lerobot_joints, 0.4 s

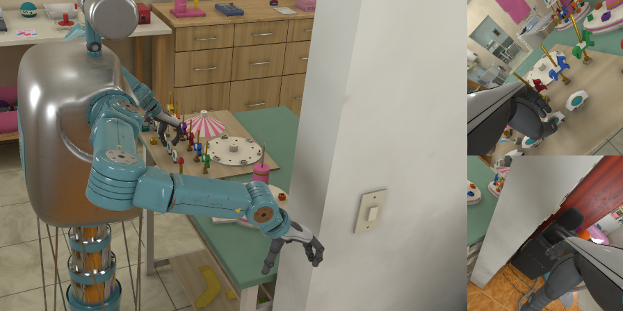R joints 66 111 -77 105 101 -37 -8, 347 -570 265, 0 0 -100, 100 0 0, 96, tips 15 -12 123, 21 106 124, 4 106 125. L joints 31 81 -72 113 16 -33 74, 371 397 57, -1 0 -100, -100 0 1, 20, tips 15 -29 124, 21 -64 125, 4 -64 125. Torso joints 389. Base. Camera -193 -1385 1084, 37 79 -50, 92 -39 7
{"right_j1.pos": 65.7, "right_j2.pos": 110.7, "right_j3.pos": -77.0, "right_j4.pos": 105.2, "right_j5.pos": 101.1, "right_j6.pos": -37.5, "right_j7.pos": -8.2, "right_grip.pos": 100, "right_thumb_x.pos": 15.0, "right_thumb_y.pos": -12.0, "right_thumb_z.pos": 123.1, "right_index_x.pos": 21.2, "right_index_y.pos": 105.6, "right_index_z.pos": 124.2, "right_middle_x.pos": 4.0, "right_middle_y.pos": 106.3, "right_middle_z.pos": 125.3, "left_j1.pos": 31.2, "left_j2.pos": 81.1, "left_j3.pos": -72.0, "left_j4.pos": 113.3, "left_j5.pos": 15.9, "left_j6.pos": -33.5, "left_j7.pos": 73.8, "left_grip.pos": 21, "left_thumb_x.pos": 15.3, "left_thumb_y.pos": -29.2, "left_thumb_z.pos": 124.4, "left_index_x.pos": 21.0, "left_index_y.pos": -64.0, "left_index_z.pos": 125.4, "left_middle_x.pos": 4.0, "left_middle_y.pos": -64.3, "left_middle_z.pos": 125.1, "t1.pos": 388.9, "forward.pos": 0.0, "left.pos": 0.0, "turn_left.pos": 0.0}

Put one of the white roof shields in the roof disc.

{"right_j1.pos": 65.7, "right_j2.pos": 110.7, "right_j3.pos": -77.0, "right_j4.pos": 105.2, "right_j5.pos": 101.1, "right_j6.pos": -37.5, "right_j7.pos": -8.2, "right_grip.pos": 100, "right_thumb_x.pos": 15.0, "right_thumb_y.pos": -12.0, "right_thumb_z.pos": 123.1, "right_index_x.pos": 21.2, "right_index_y.pos": 105.6, "right_index_z.pos": 124.3, "right_middle_x.pos": 4.0, "right_middle_y.pos": 106.3, "right_middle_z.pos": 125.3, "left_j1.pos": 30.5, "left_j2.pos": 79.9, "left_j3.pos": -72.0, "left_j4.pos": 112.0, "left_j5.pos": 14.4, "left_j6.pos": -33.0, "left_j7.pos": 74.7, "left_grip.pos": 18, "left_thumb_x.pos": 15.3, "left_thumb_y.pos": -32.2, "left_thumb_z.pos": 124.4, "left_index_x.pos": 21.0, "left_index_y.pos": -61.0, "left_index_z.pos": 125.4, "left_middle_x.pos": 4.1, "left_middle_y.pos": -61.8, "left_middle_z.pos": 125.1, "t1.pos": 389.0, "forward.pos": 0.0, "left.pos": 0.0, "turn_left.pos": 0.0}
